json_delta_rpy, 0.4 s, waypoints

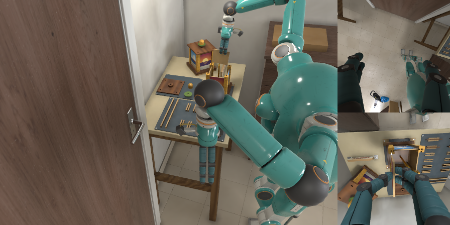R 278 -549 236, 8 5 -100, 23 97 7, 0, tips 0 -9 145, 12 8 146, -12 7 146. L 398 351 417, 0 -1 -100, 0 -100 1, 126, tips 0 75 145, 12 -74 147, -12 -74 147. Base. Camera 430 937 1111, 9 -74 -66, -100 -7 -5

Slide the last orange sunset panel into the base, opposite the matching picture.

{"right": {"position": {"x": -2.4, "y": 0.8, "z": -6.5}, "thumb": {"thumb_x": 0.0, "thumb_y": 10.9, "thumb_z": -5.3}, "index": {"index_x": 0.0, "index_y": -7.9, "index_z": -3.5}, "middle": {"middle_x": 0.0, "middle_y": -9.0, "middle_z": -3.8}}, "left": {"position": {"x": 0.1, "y": -0.1, "z": 0.0}}, "base": {"forward": -0.1, "left": 0.1, "turn_left": 0.0}}
